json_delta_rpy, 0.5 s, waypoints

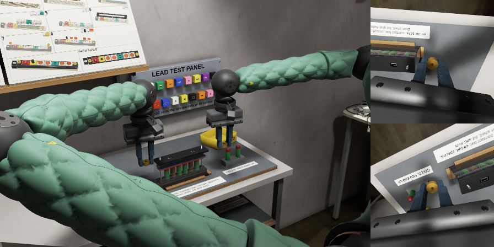R 692 -160 125, 0 0 -100, 33 94 0, 23. L 750 114 137, 0 0 -100, 34 94 0, 22. Camera -71 626 656, 72 -58 -39, -64 -77 -3

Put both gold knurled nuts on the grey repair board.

{"right": {"position": {"x": -32.5, "y": -48.6, "z": -42.0}, "rotation": {"roll": 0.0, "pitch": 0.1, "yaw": -53.3}, "grip": 0.16}, "left": {"position": {"x": -8.4, "y": 43.3, "z": -35.7}, "rotation": {"roll": 0.2, "pitch": 0.2, "yaw": -53.7}, "grip": 0.17}}
